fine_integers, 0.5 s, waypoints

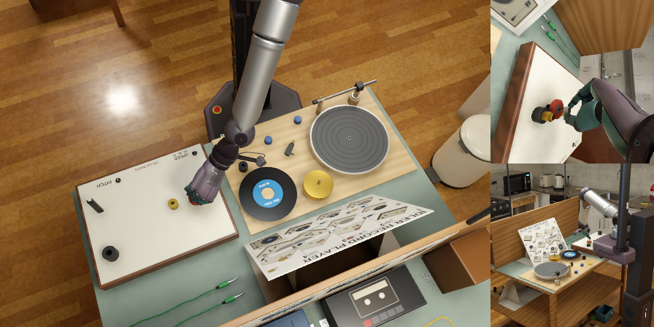R 642 -324 124, -21 -55 -81, 94 -35 0, 5, tips 15 31 124, 16 57 125, 7 45 63, -10 42 56, -22 42 51. Base. Camera 1055 -263 1161, -42 8 -91, 20 98 0
64244,-32430,12404,22087,15344,-7236,476,1510,3132,12397,1592,5727,12510,658,4489,6317,-991,4216,5608,-2193,4208,5114,0,0,0

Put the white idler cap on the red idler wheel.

64231,-32308,11443,22057,15359,-7107,0,1679,4124,12125,1798,4720,12182,653,4492,6311,-999,4232,5575,-2158,4214,5127,-16,7,4
